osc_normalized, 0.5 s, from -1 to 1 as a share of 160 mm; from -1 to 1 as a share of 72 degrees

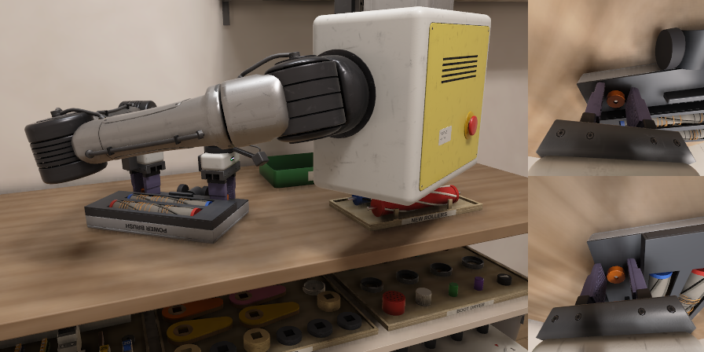R 367 94 46, 0 0 -100, -39 92 0, 35. L 554 166 46, -1 0 -100, -100 -2 1, 35. Base. Camera -332 734 352, 64 -72 -27, -75 -66 -3

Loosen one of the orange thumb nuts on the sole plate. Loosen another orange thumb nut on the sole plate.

[-0.001, -0.001, 0.004, 0.001, 0.000, -0.829, 0.24, -0.001, 0.001, 0.002, 0.000, 0.000, -0.819, 0.25, 0.000, 0.000, 0.000]
